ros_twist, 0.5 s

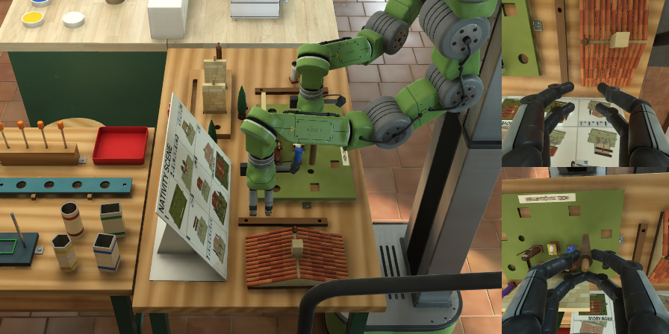R 347 59 163, -1 -2 -100, 0 100 -2, 11, tips 18 -13 145, 18 15 145, -18 5 142, -18 -5 142. L 479 297 156, -1 1 -100, 1 100 1, 34, tips 18 25 146, 18 -25 146, -18 -25 146, -18 25 146. Base. Camera 517 1376 1383, -1 -70 -71, -100 1 1

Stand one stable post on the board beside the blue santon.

right_twist: {linear: {x: -0.001, y: 0.001, z: -0.026}, angular: {x: 0.00, y: 0.00, z: 0.00}}
right_gripper: {position: 0.000}
right_thumb: {thumb_x: 0.000, thumb_y: 0.000, thumb_z: 0.000}
right_index: {index_x: 0.000, index_y: 0.000, index_z: 0.000}
right_middle: {middle_x: 0.000, middle_y: 0.000, middle_z: 0.000}
right_ring: {ring_x: 0.000, ring_y: 0.000, ring_z: 0.000}
left_twist: {linear: {x: 0.000, y: 0.000, z: 0.000}, angular: {x: 0.00, y: 0.00, z: 0.00}}
left_gripper: {position: 0.033}
left_thumb: {thumb_x: 0.000, thumb_y: 0.000, thumb_z: 0.000}
left_index: {index_x: 0.000, index_y: 0.000, index_z: 0.000}
left_middle: {middle_x: 0.000, middle_y: 0.000, middle_z: 0.000}
left_ring: {ring_x: 0.000, ring_y: 0.000, ring_z: 0.000}
cmd_vel: {linear: {x: 0.000, y: 0.000}, angular: {z: 0.000}}
